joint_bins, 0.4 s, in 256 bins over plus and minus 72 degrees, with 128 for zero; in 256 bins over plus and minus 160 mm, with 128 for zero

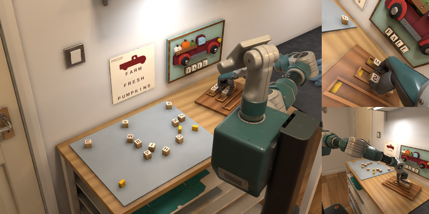R joints 63 91 -89 75 115 -31 -29, 448 -606 45, -2 -1 -100, 100 -2 -2, 13, tips 15 26 124, 15 64 125, 7 45 62, -10 43 56, -22 42 51. Torso joints 686. Base. Camera -325 937 1220, 48 -64 -60, -80 -61 0

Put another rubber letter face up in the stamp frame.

128 128 128 128 128 128 128 56 128 122 128 128 135 128 128 128 131 128 127 130 128 128 128 128 128 128 128
